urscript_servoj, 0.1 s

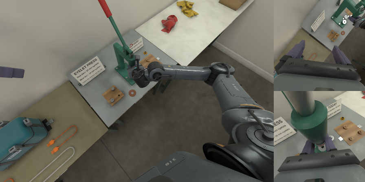R joints 50 46 -69 114 -35 -74 -66, 576 -197 163, 80 -14 -59, -17 -98 0, 35. L joints 136 45 -117 91 -70 33 -85, 570 248 469, 29 -31 -90, -72 -69 1, 94. Torso joints 463. Base. Camera 208 -28 750, 32 -18 -93, -48 -88 0
servoj([0.8734, 0.8091, -1.2108, 1.9876, -0.6054, -1.2844, -1.1559]) # right
rq_move(160) # right
servoj([2.3770, 0.7887, -2.0385, 1.5837, -1.2156, 0.5679, -1.4851]) # left
rq_move(0) # left
set_torso([0.463])
set_base([0.000, 0.000, 0.0000])

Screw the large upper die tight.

servoj([1.0211, 0.9769, -1.4354, 2.0228, -0.3380, -0.9259, -1.4258]) # right
rq_move(255) # right
servoj([2.3779, 0.7858, -2.0401, 1.5776, -1.2171, 0.5697, -1.4892]) # left
set_base([0.000, 0.000, 0.0004])
